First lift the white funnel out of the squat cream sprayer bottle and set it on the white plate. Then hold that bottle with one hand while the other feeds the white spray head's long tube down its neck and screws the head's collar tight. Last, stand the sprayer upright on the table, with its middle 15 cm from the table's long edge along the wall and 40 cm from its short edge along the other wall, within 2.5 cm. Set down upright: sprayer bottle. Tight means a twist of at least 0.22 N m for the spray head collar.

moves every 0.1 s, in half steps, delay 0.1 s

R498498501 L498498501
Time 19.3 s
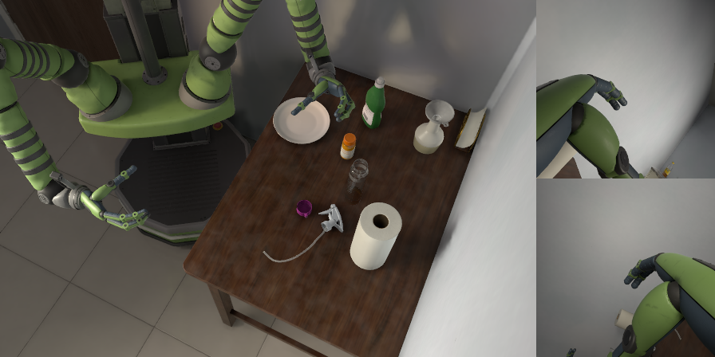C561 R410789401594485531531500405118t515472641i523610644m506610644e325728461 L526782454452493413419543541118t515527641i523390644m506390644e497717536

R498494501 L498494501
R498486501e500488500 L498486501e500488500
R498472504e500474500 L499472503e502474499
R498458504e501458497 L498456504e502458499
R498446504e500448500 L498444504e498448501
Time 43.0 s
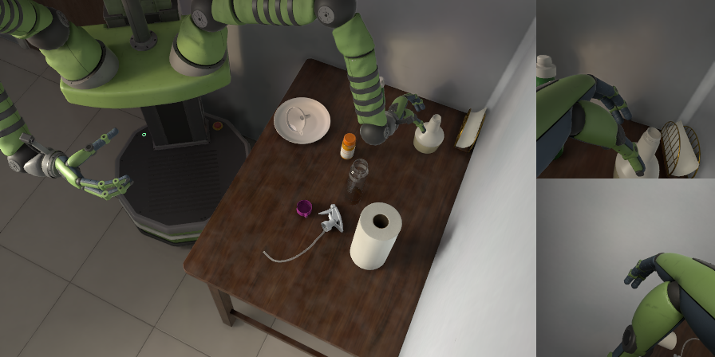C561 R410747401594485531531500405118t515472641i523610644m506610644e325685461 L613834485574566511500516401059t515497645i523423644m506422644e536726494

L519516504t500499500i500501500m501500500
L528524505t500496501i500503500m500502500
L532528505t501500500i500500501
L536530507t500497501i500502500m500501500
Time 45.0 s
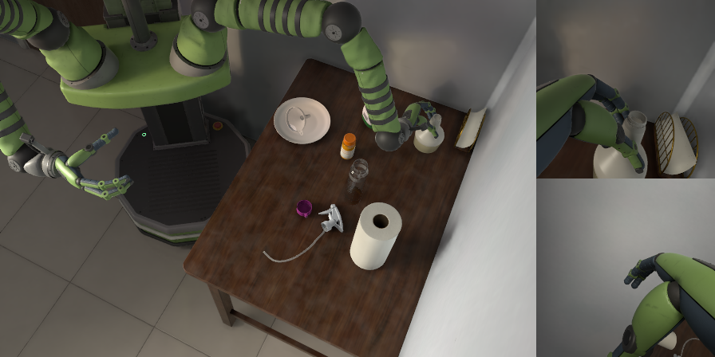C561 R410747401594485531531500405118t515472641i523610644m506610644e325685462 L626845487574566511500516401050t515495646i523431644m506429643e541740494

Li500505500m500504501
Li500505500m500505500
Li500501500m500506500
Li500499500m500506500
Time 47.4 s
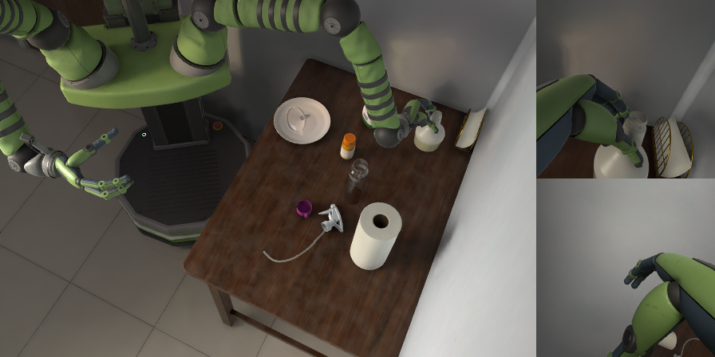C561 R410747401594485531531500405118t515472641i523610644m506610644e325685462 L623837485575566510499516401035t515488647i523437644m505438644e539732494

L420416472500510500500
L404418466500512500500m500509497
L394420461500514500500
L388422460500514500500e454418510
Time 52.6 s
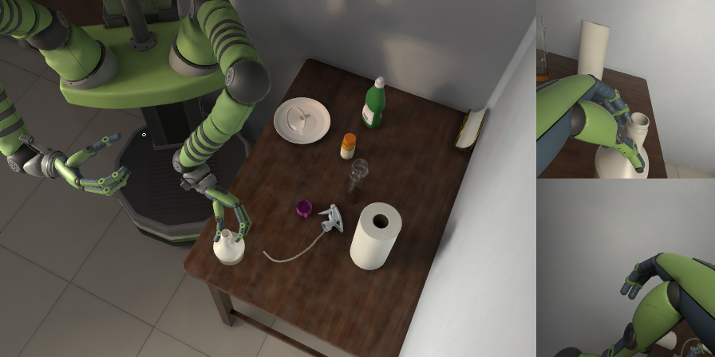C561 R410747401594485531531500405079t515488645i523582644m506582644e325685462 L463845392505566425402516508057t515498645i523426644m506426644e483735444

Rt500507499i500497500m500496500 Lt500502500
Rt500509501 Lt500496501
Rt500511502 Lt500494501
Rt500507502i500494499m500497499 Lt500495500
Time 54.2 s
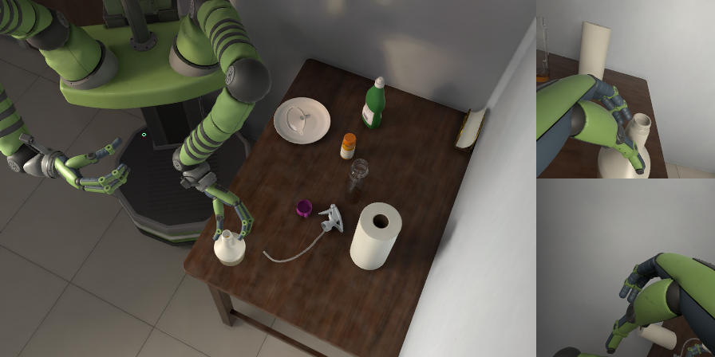C561 R410747401594485531531500405060t515503645i523579644m506579644e325685462 L463843394505566425402516508058t515496646i523422644m506423644e484734445

L501462543501496502500
L509464545501490504500
L517470542501484509500
L525480534501476512500
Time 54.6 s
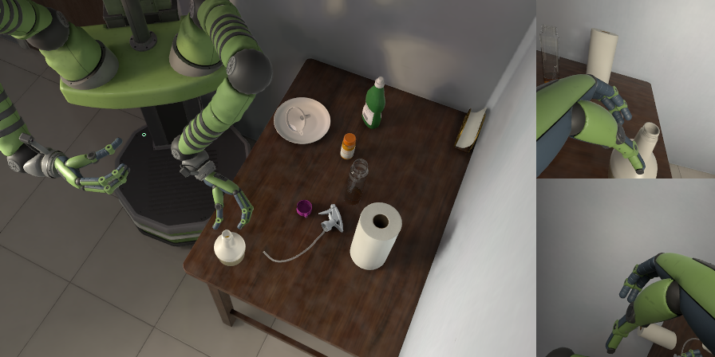C561 R410747401594485531531500405060t515503645i523579644m506579644e325685462 L464838401506566426401514504058t515496646i523422644m506423644e485728447

L534490525501470516500
L541500518501464519500
L547504512502460521500
L547508509503458522500
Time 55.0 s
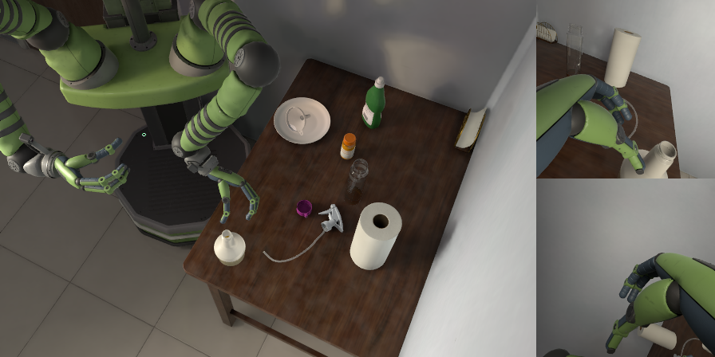C561 R410747401594485531531500405060t515503645i523579644m506579644e325685462 L471837404514568428401503485058t515496646i523422644m506423644e490727450

L548508506503458522500e545504520
L551508507501456523500
L551508507501456523500
L551508507501458523500
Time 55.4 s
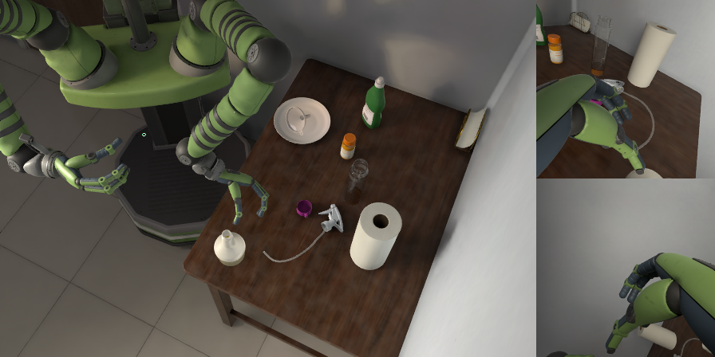C561 R410747401594485531531500405060t515503645i523579644m506579644e325685462 L480839406522571433409491460058t515496646i523422644m506423644e498727453

L551508507503458522500
L551508507503458522500
L551508507503458522500
R501502502 L549508505501458523500
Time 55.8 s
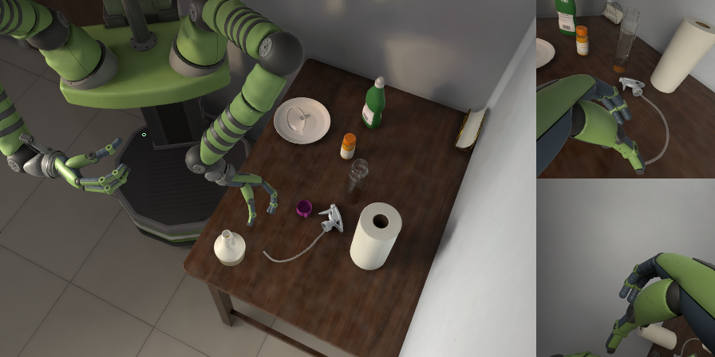C561 R410747401594485531531500405060t515503645i523579644m506578644e325685462 L489841407528575441423481439058t515496646i523422644m506423644e505727458

R506512501498500501500 L549508505501458523500e545508527
R512530499498502504500 L551508507501456523500
R519550496497504507500 L552508505503458522500
R530574494497506509500 L552508505503458522500
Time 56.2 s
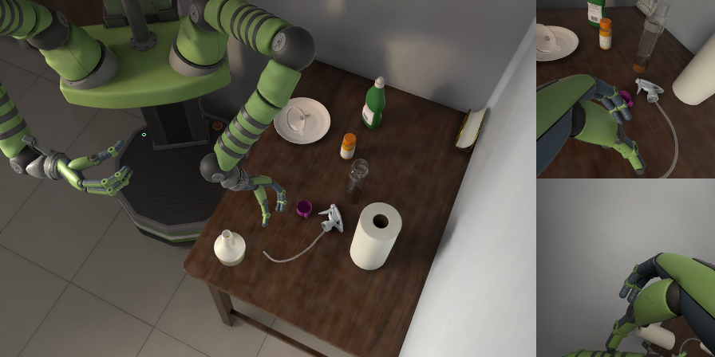C561 R412751400594487530531499405060t515503645i523579644m506579644e326687459 L497843408532580449444472422058t515496646i523422644m506423644e512728462

R539596490496506512500 L552508505501458523500
R546612490496508515500 L552508505501458523500
R551622489494508516500e560562435 L553508507501458523500
R553626488494510516500e565566436 L552508505501458523500
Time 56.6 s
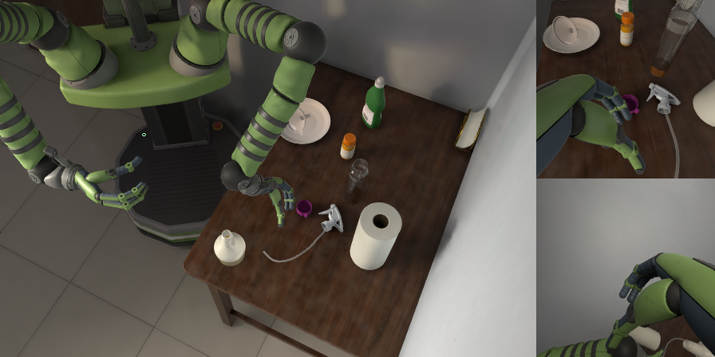C561 R419769398596495527527499404060t515503645i523579644m506579644e333695449 L506845409532585458469467411058t515496646i523422644m506423644e518729467

R554628487494508516500e569572438 L552508505501456523500
R554630487494510516500e567576442 L552508505503458522500
R553630488495510518500e566580448 L551508507503458522500
R553628488495510518500e567582452 L553508507503458522500
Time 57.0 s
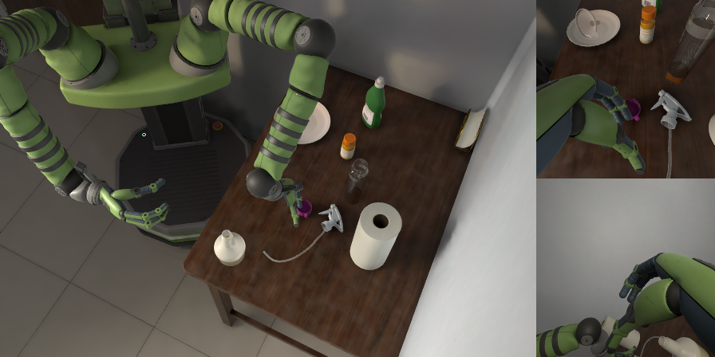C561 R428792395597505522522498402060t515503645i523579644m506579644e345707439 L515847410530590467496467406058t515496646i523422644m506423644e524732472

R553628488492510517500e568584458 L553508507501458523500
R554628487492508517500e568590461 L555506506501458523500
R553630488494508516500e569594467 L553508507501458523500
R553626488494510516500 L552508505501458523500
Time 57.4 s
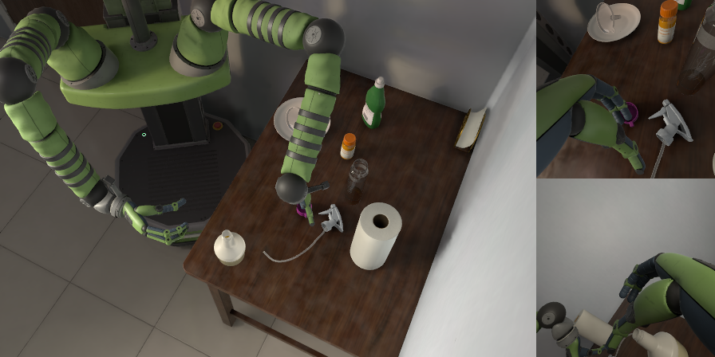C561 R438814393597515517518497402060t515503645i523579644m506579644e356722432 L524849412525594475524469408058t515496646i523422644m506423644e530737477

R551624489494510516500 L551508507503458522500
R548614489494510516500 L548506506502462521500
R542598491495508513500e555576492 L541506506501468516500
R532576493498506511500 L531504506499474513500
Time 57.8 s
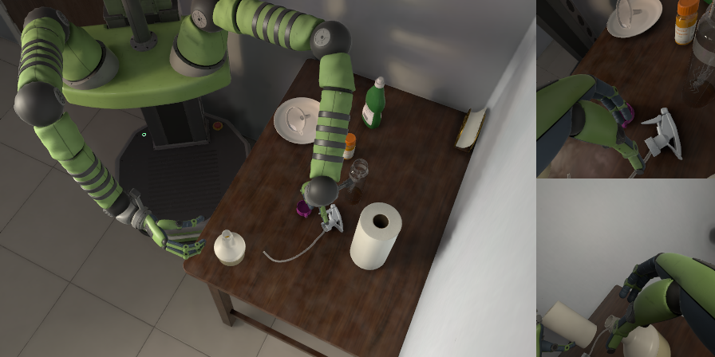C561 R446835390596524511513495401060t515503645i523579644m506579644e366737429 L532851413518597481548475416058t515496646i523422644m506423644e535743480

R519554496498504508500 L521502505500482510500
R511532498 L512500504
L504498502501496502500
L501498502500498500500
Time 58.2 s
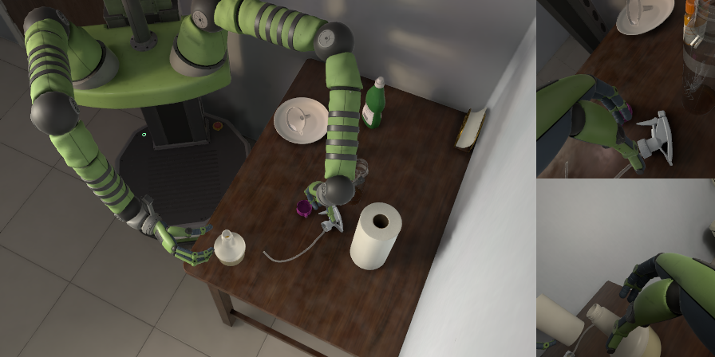C561 R449842389596528510512495401060t515503645i523579644m506579644e370743429 L535851413515597483556477420058t515496646i523422644m506423644e536745482

hold
hold
hold
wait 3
R495496503
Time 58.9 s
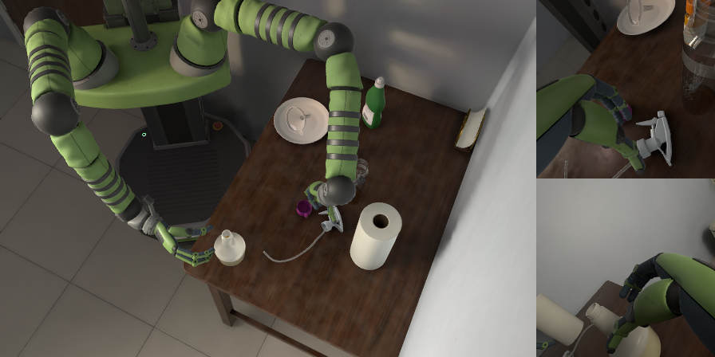C561 R449843389596528510511495401060t515503645i523579644m506579644e370742429 L535851413515597483556477420058t515496646i523422644m506423644e536745482

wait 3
R498498501
hold
Rt500503500i500497500m500497500 Lt500497500i501502500m500503500
R503500501t500504501m500498500 L498500501t500495500i501504500m500505500
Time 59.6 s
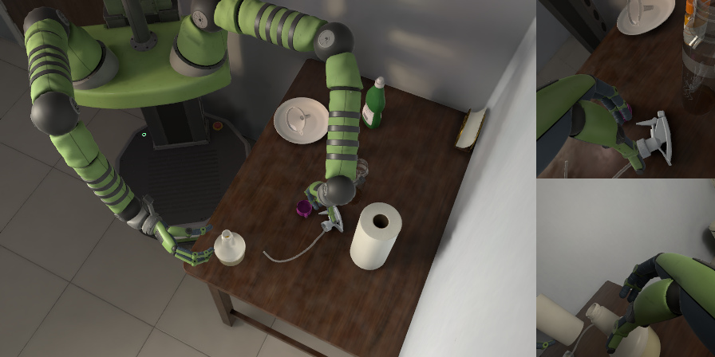C561 R449842389596528510511495401059t515504645i523578644m506578644e370742429 L535851413515597483556477420058t515495646i523422644m506423644e536745482

R508502502t500515503i499491499m500495499 L497506499i500505500
R519504504t500503501i500498500m500499500 L499516498t500499500i500501500m500501500
R529508504t499497499i500501500 L501526497t500494501i499504500m500502500
R541510503499502498500 L504534495501498502500t499501500i500502500m500501500
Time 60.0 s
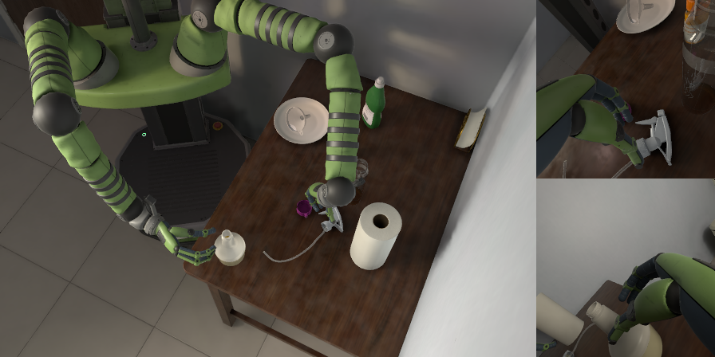C561 R452843390596528510512495401049t515510647i523574644m506575644e371744429 L535854413515597483556477420048t516490646i523426644m506427644e536747481

R548512503t500496499 L503542493
R548514503e537522511 L504546492
R543512502e533524509 L503548493
R531510503 L503542493500498500500
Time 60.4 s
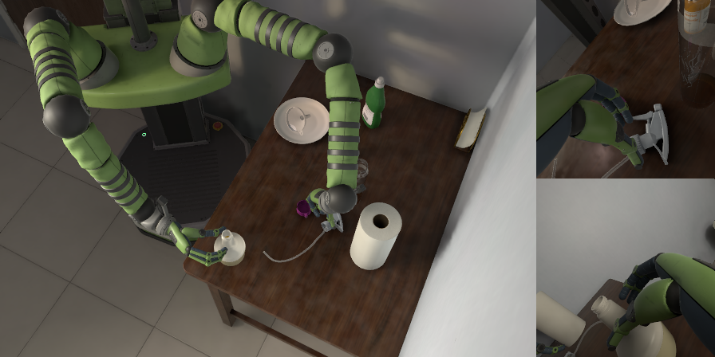C561 R460846390596527509511495401054t515506646i523575644m506575644e376747431 L536861412514598484557478421047t515490646i523428644m506428644e535753478

R521504503 L501536494
L502526496
L502518499501500502500
L500508500
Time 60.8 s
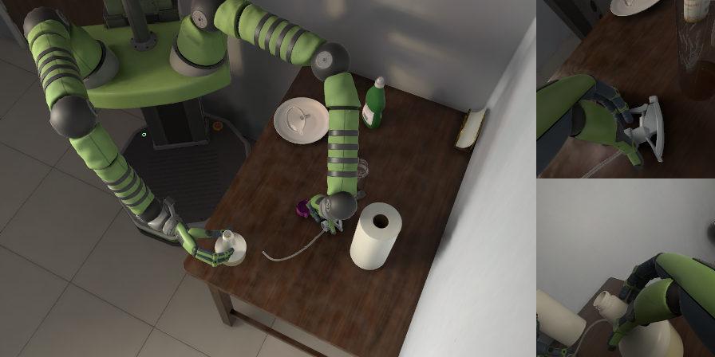C561 R463847390596527509511495401054t515506646i523575644m506575644e378749431 L537867411514598484558479421047t515490646i523428644m506428644e535758476

hold
hold
hold
hold
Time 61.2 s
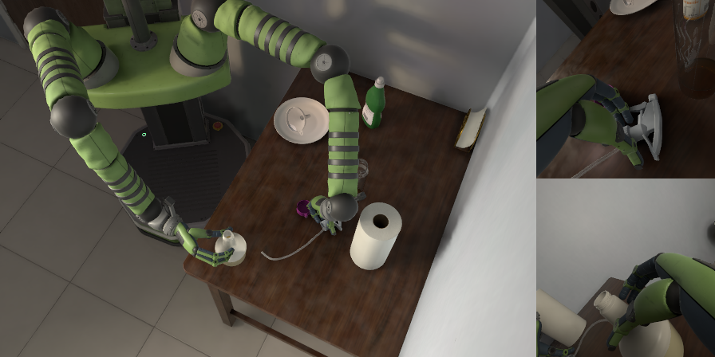C561 R463847390596527509511495401054t515506646i523575644m506575644e378749431 L537868410513598484558479421047t515490646i523428644m506428644e534759476

Rt500502500i500498500m500497500 Lt500498500i500502500m500503500
Rt500504500i500495500m500495500 Lt500496500i500504500m500505500
Rt500499500m500495500 Lt500495500i500504500
Rt500498500i500496500m500495500 Lt500495500i500504500m500505500
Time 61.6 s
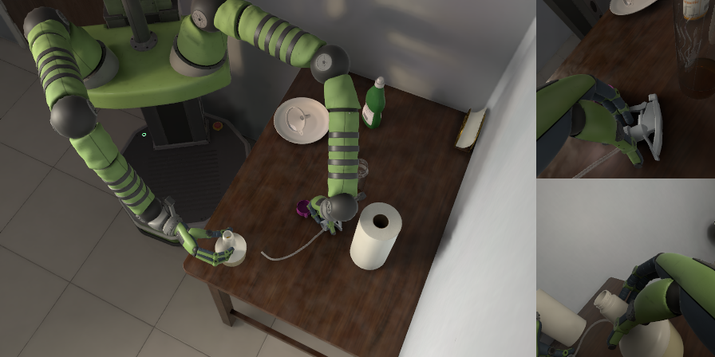C561 R463847390596527509511495401048t515509646i523571644m506571644e378749431 L537868410513598484558479421040t515487646i523432644m506432644e534759476

Ri500496500m500495500 Lt500495500i500504500m500505500
Ri500496500m500495500 Lt500495500i500504500m500505500
Ri500496500m500501500 Lt500501500i500504500m501500500
Ri500496500m500502500 Lt500499500i500499500m500501499
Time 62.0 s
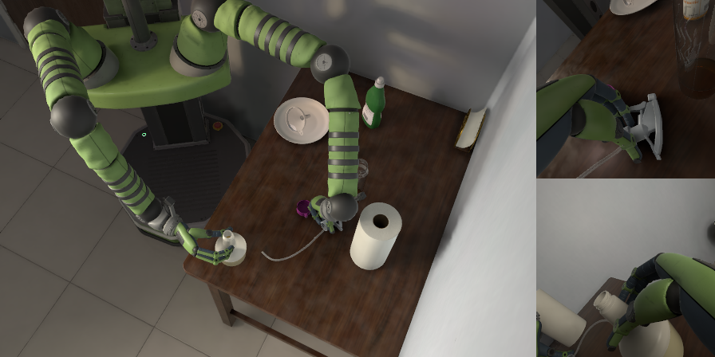C561 R463847390596527509511495401046t515506646i523567644m506567644e378749431 L537868410513598484558479421033t515483647i523436644m506435644e535759476

Ri500496500 Lt500488501i499506498m500505498
Ri500496500 Lt501474500i498512496m500508497
Rt500505501i500497499m500498499 Lt502466499i498518494m500511496
Rt500518502i499491497m500494498 Lt502469498
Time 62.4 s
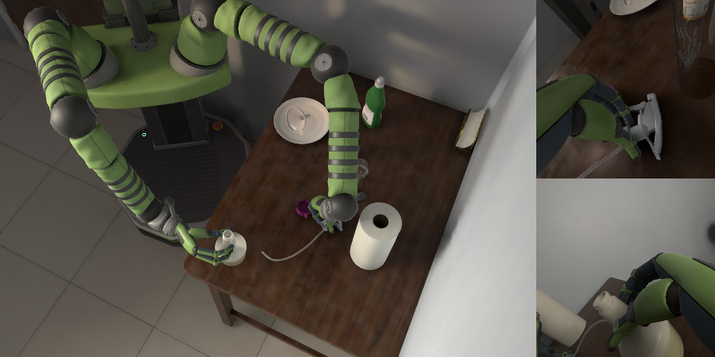C561 R463847390596527509511495401045t515506646i523564644m506569644e378749431 L537867410514598484558479421028t515479647i523436643m506435644e535759476

Rt501529502i498485494m500490497 Lt502470498i498519493m500513495
Rt501529501i498483493
Rt502529500i497479492m500489497
R498500501t502527500i497478492
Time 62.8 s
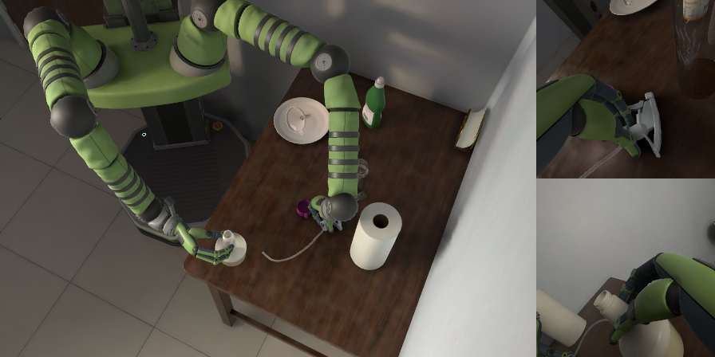C561 R463847390596527509511495401036t514514648i523564644m506566643e378749431 L537867410514598484558479421026t515478647i524438643m506435644e535759476

hold
hold
hold
hold
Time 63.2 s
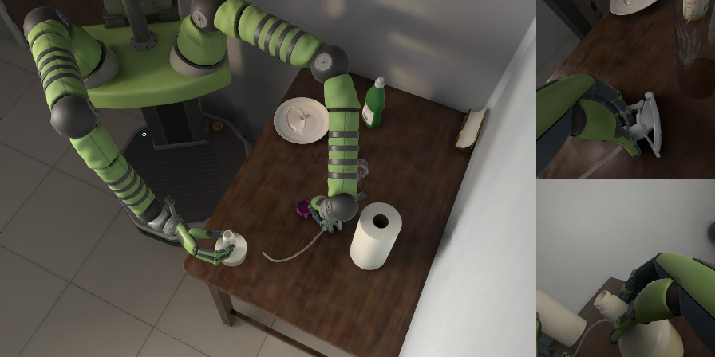C561 R463847390596527509511494401036t515514648i523564644m506566643e378749431 L537867410514598484558479421026t515478647i524438643m506435644e534759476

hold
hold
hold
L498492501
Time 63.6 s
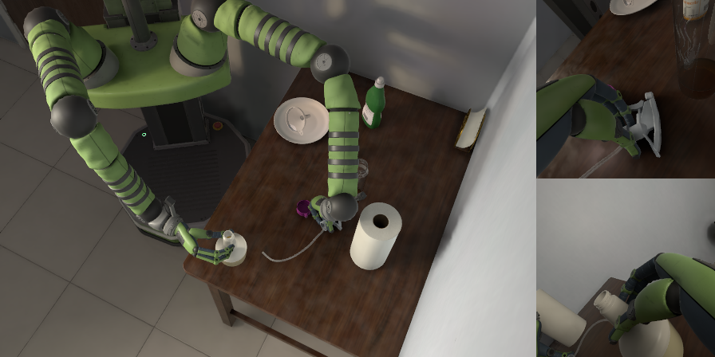C561 R463847390596527509511494401036t515514648i523564644m506566643e378749431 L537867410514598484558479421026t515478647i524438643m506435644e534759476

L498484501
L498466501t503472498i497517494
L499448503t503479499i497512496m499512496
L499430503t503482499i497511496m499511496
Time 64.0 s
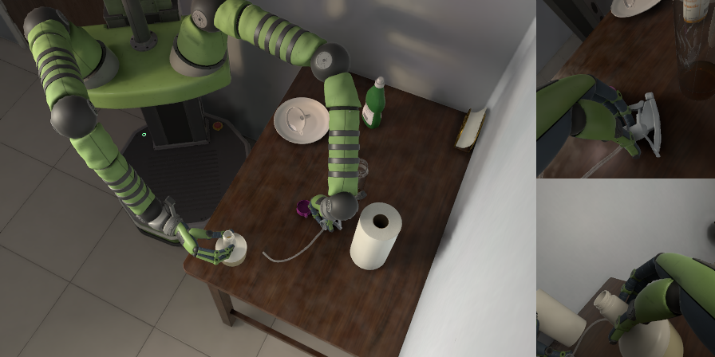C561 R463847390596527509511494401036t515514648i523564644m506566643e378749431 L537863410513598484558479421026t515478648i524438643m506435644e535756477

L498416504m500511496
L494408502496502498500t501481499e505444521
L487404502493504497500
L481410504487508495500
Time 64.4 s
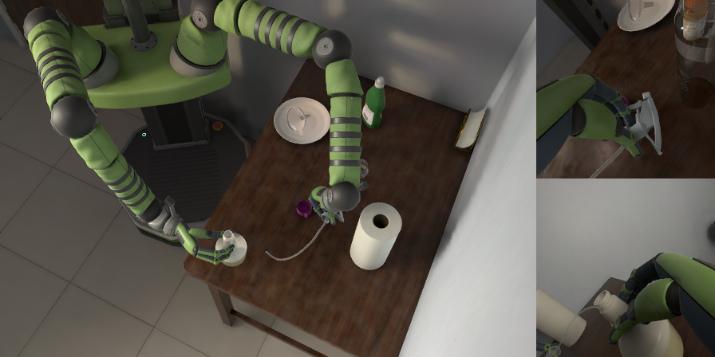C561 R463847390596527509511494401036t515514648i523564644m506566643e378749431 L536849411514597483557477421027t517478647i523438643m506436644e536746481

L472414505481512494500
L463424506475518493500
Rt503526500 L454430507470522492500t499479499i498512496
L450436508464524490500t499476499i498514495m500511496
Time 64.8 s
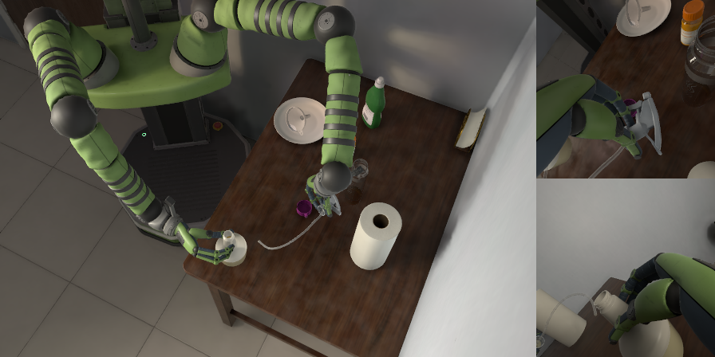C561 R463847390596527509511494401036t515514648i523564644m506565643e378749431 L531836410516594469548465420027t517478647i523438643m506436644e536732488

L447438507462526490500t500472498i498516494m500512495
L447438507462526490500t501471498i498517494
L447438507462526490500
L447440507462526490500t501472498m500513494e486432558
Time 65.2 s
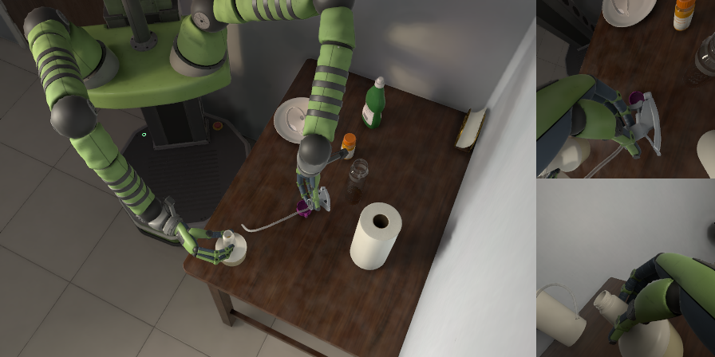C561 R463847390596527509511494401036t515514648i523564644m506565643e378749431 L523825410515583447534445424026t516477647i524438643m505435645e534718499

L447442507460526488500e482436556
L450442505460526488500
L454444500460526488500
L460450491462526490500
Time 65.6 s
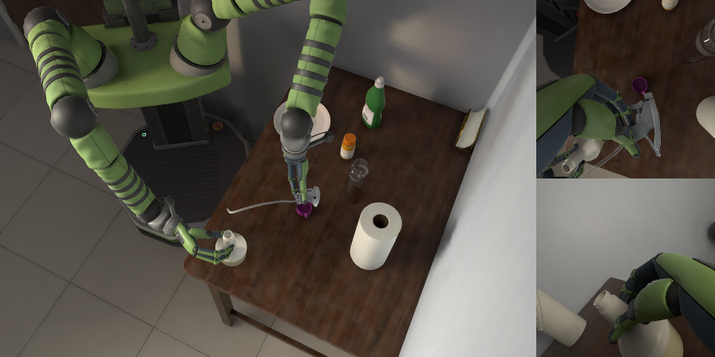C561 R463847390596527509511494401036t515514648i523564644m506565643e378749431 L514815409511568427519427435026t515477647i524438643m505435645e531707508

L468458478462526490500
L481468465463526489500
L490476454462526487500
L498480441460526488500
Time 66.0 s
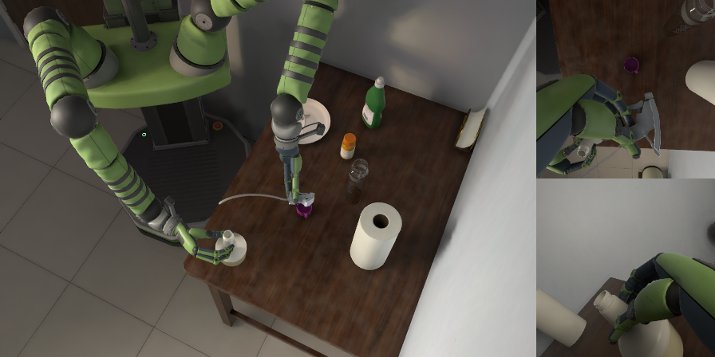C561 R463847390596527509511494401036t515514648i523564644m506565643e378749431 L510809403503550413505413451026t515477647i524438643m505435644e528702511

L501486434460526488500e518528488
L504488432462524490500e531546486
L506490431462524490500
L506494438466522489500
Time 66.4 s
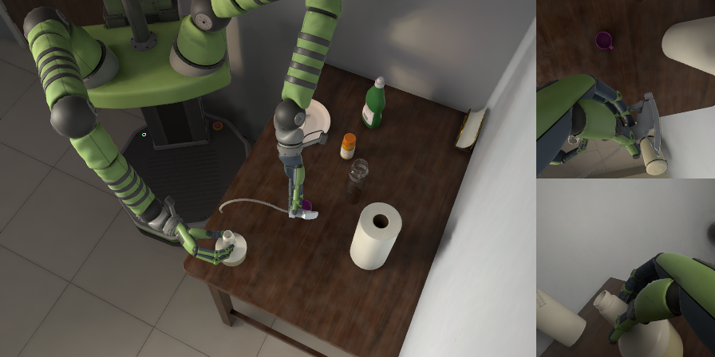C561 R463847390596527509511494401036t515514648i523564644m506565643e378749431 L510806391492529405493404471026t515477647i524438643m505435644e532708509

L506502445470518492500
L503506459475514493500
L504510471482510495500
L501508484
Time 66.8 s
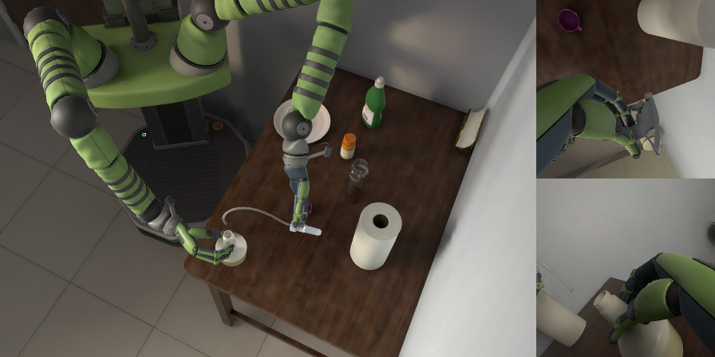C561 R463847390596527509511494401036t515514648i523564644m506565643e378749431 L511806383484515403487402487026t515477647i524438643m505435644e540720509

Ri497479493 L500508493
hold
L497502502499500498500
hold
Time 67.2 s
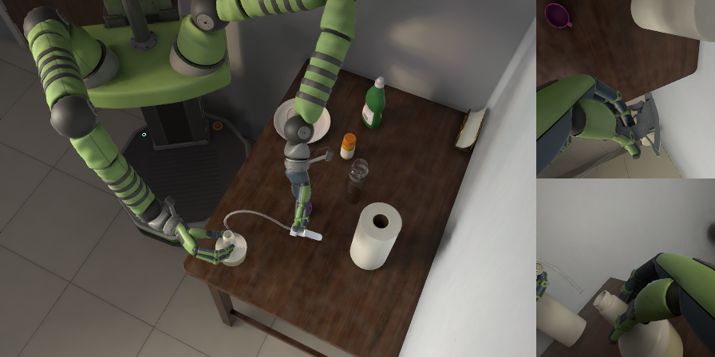C561 R463847390596527509511494401036t515514648i523564645m506565644e378749431 L511807382483514402486402489026t515477647i524438643m505435644e541724509

hold
hold
L498500501
L497504499
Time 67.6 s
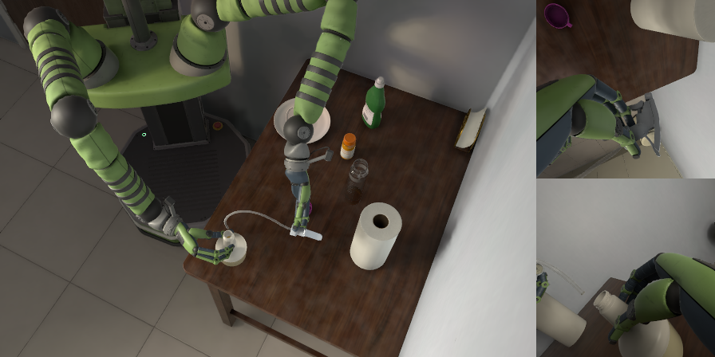C561 R463847390596527509511494401036t515514648i523564645m506565644e378749431 L511807382483513402486402489026t515477647i524438643m505435644e541724509

L499510498499498503500
L499516498
L501524497499496506500
L500530500501496504500
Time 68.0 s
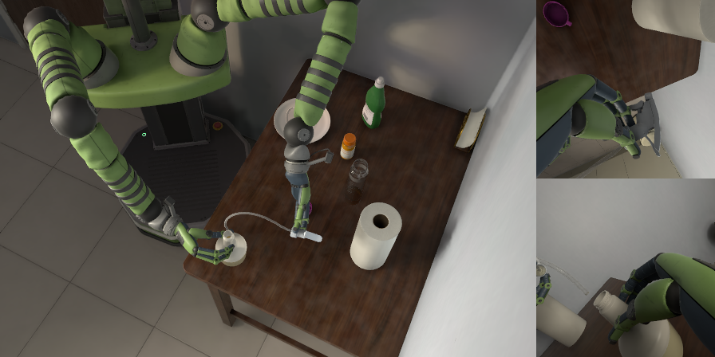C561 R463847390596527509511494401036t515514648i523564645m506565644e378749431 L511810381483513402487401489026t515477647i524438643m505435644e543728508

L502534499501496504500
L500538500
L501540497500500500500
L498544497500504500500
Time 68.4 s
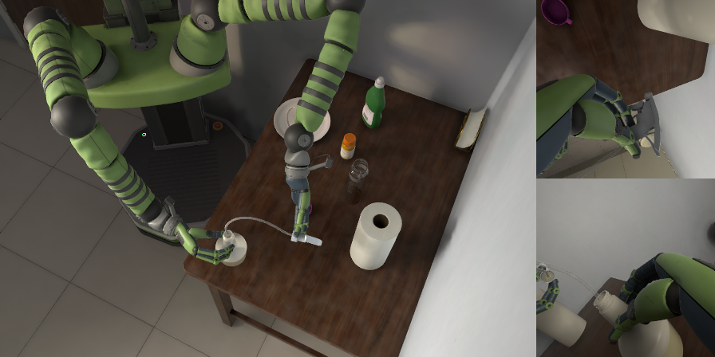C561 R463847390596527509511494401036t515514648i523564645m506565644e378749431 L512817381485513402489401489026t515477647i524438643m505435644e545735507

L496540491501508497500
L490538485501512494500
L484528477503516486500
L478520471502518482500
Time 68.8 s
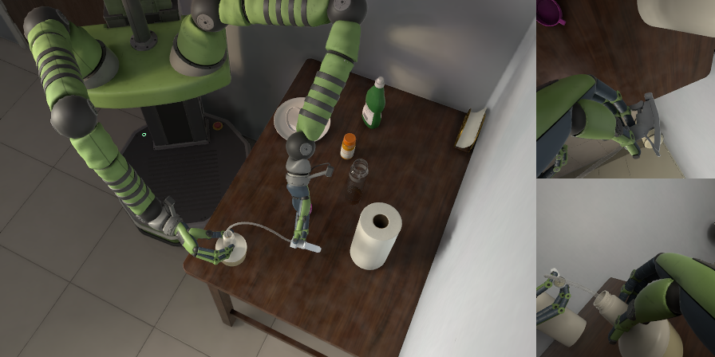C561 R463847390596527509511494401036t515514648i523564645m506565644e378749431 L511824378479514403486402489026t515477647i524438643m505435645e545739503

L473506468502520474500
L469496468502522472500
L465484470502520467500
L463478474501520466500
